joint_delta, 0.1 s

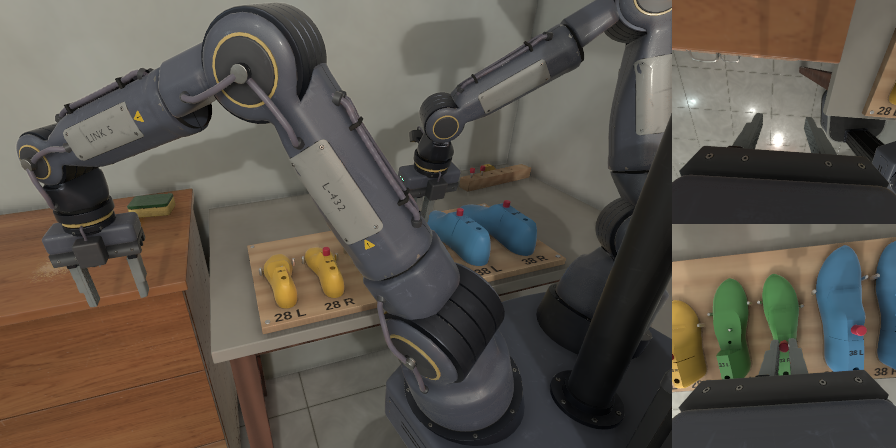R joints -40 26 3 111 -32 54 72, 371 -7 110, 20 -3 -98, -17 -98 0, 13. L joints 17 21 -34 77 -2 71 -58, 376 561 130, 0 0 -100, -18 -98 0, 60. Torso joints 403. Base. Camera -195 458 499, 79 -38 -49, -45 -89 -3

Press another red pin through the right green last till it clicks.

R502519492514488470512487 L500501500499500501500500 B500500500
